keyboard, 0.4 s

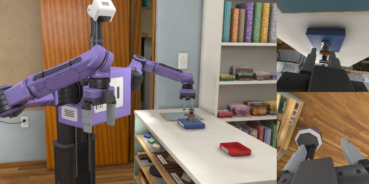R -120 274 953, 0 100 0, -61 0 -80, 94. L 307 411 1824, -4 77 -64, 100 0 -6, 35. Base. Camera 506, 0 17 99, 100 -1 0

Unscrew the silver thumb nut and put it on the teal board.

L> f23 s5 k17 q8 l1 z3
